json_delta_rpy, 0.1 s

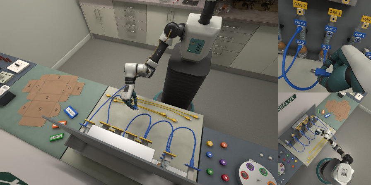R 584 -250 1016, 24 42 -88, 97 -20 16, 2, tips 16 35 124, 17 60 125, 6 45 63, -10 42 56, -22 41 51. Base. Camera 900 -66 1679, -52 -24 -82, -37 93 -4

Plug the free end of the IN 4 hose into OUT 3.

{"arm": {"position": {"x": 10.2, "y": -0.2, "z": 4.0}, "rotation": {"roll": 1.9, "pitch": -0.2, "yaw": -6.2}, "grip": 0.00}}
